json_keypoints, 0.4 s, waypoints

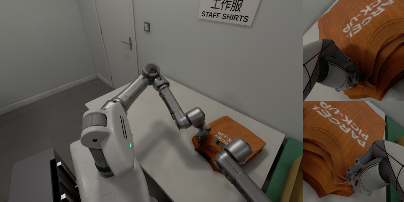R 574 -136 59, -17 0 -98, 98 0 -17, 0, tips 19 51 131, 27 55 136, 6 43 131, -11 51 131. L 577 60 49, -17 1 -98, -98 1 17, 0, tips 19 -52 132, 27 -57 137, 6 -43 131, -11 -51 132. Base. Camera 52 -257 792, 40 67 -63, 85 -53 -2
{"right": {"points": [594.3, -136.0, 177.2, 563.7, -136.0, 60.7, 583.4, -136.1, 57.3], "thumb": [18.9, 50.9, 130.5], "index": [26.8, 55.0, 136.0], "middle": [5.6, 43.2, 131.4], "ring": [-11.5, 51.3, 131.1]}, "left": {"points": [598.0, 59.7, 167.5, 567.1, 60.6, 51.1, 586.8, 60.4, 47.6], "thumb": [19.0, -52.1, 132.0], "index": [26.6, -56.8, 136.6], "middle": [5.9, -43.2, 130.8], "ring": [-11.4, -51.2, 131.5]}, "base": [0.0, 0.0, 0.000]}

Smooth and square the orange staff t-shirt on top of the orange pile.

{"right": {"points": [590.4, -136.0, 176.2, 559.7, -135.9, 59.8, 579.4, -136.0, 56.3], "thumb": [21.7, 77.6, 115.0], "index": [18.3, 30.5, 123.3], "middle": [5.2, 39.4, 128.9], "ring": [-11.5, 50.9, 131.1]}, "left": {"points": [595.5, 59.7, 165.6, 564.4, 60.8, 49.3, 584.4, 60.6, 45.7], "thumb": [22.5, -83.2, 113.2], "index": [19.2, -30.2, 123.6], "middle": [5.1, -40.0, 128.9], "ring": [-11.5, -51.3, 131.6]}}
